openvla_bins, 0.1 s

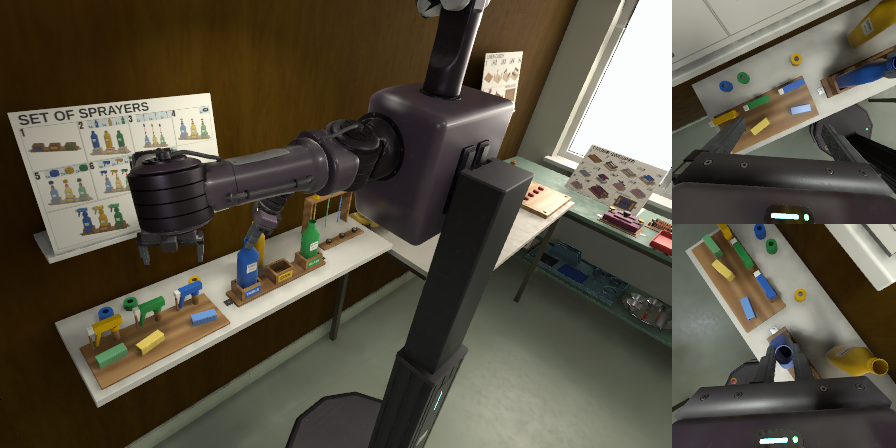R -248 51 1158, -52 77 37, -24 -55 80, 22. L -392 81 980, -19 66 72, 96 -3 28, 110. Base. Camera 1691, 13 -84 -53

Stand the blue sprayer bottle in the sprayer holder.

127 131 130 128 128 128 0 128 128 128 128 128 128 255 128 128 128
